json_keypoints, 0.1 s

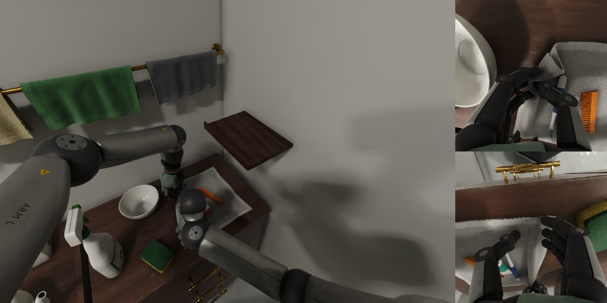R 451 66 30, 8 10 -99, -43 90 5, 36, tips 0 -28 145, 23 25 147, 0 26 146, -23 26 146. L 635 153 41, -1 17 -99, 43 -89 -16, 2, tips 0 11 144, 23 6 144, 0 -9 147, -23 2 144. Base. Head -8 42. Camera 138 -11 706, 73 -10 -67, -14 -99 0
{"right": {"points": [441.6, 54.8, 149.4, 463.4, 41.2, 28.9, 439.1, 91.7, 31.9], "thumb": [0.0, -27.8, 144.6], "index": [23.0, 24.7, 146.6], "middle": [0.0, 26.0, 146.3], "ring": [-23.0, 25.6, 146.4]}, "left": {"points": [636.0, 132.3, 159.3, 639.5, 142.9, 39.3, 629.9, 162.7, 42.9], "thumb": [0.0, 11.1, 144.2], "index": [23.0, 5.9, 143.6], "middle": [0.0, -8.8, 147.0], "ring": [-23.0, 1.8, 143.7]}, "base": [0.0, 0.0, 0.000], "head": [-0.140, 0.732]}

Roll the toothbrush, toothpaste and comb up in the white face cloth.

{"right": {"points": [441.8, 55.0, 150.0, 463.7, 41.3, 29.5, 439.3, 92.1, 32.5], "thumb": [0.0, -28.1, 144.6], "index": [23.0, 26.0, 146.5], "middle": [0.0, 26.3, 146.4], "ring": [-23.0, 27.0, 146.5]}, "left": {"points": [635.8, 132.1, 159.2, 638.7, 143.7, 39.4, 630.1, 161.4, 42.5], "thumb": [0.0, -1.5, 138.1], "index": [23.0, 7.6, 142.7], "middle": [0.0, 1.2, 142.8], "ring": [-23.0, 3.4, 142.9]}}
